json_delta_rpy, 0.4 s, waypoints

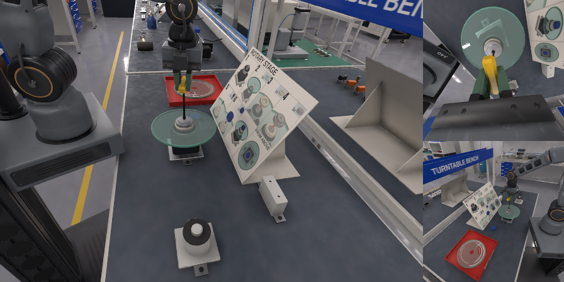R 351 -178 239, 0 -1 -100, 78 -62 1, 17. Base. Camera 51 -678 511, 50 60 -63, 80 -60 6

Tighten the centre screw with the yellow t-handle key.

{"arm": {"position": {"x": 0.1, "y": 1.2, "z": -1.1}, "rotation": {"roll": 0.3, "pitch": -0.3, "yaw": -41.5}, "grip": 0.00}}
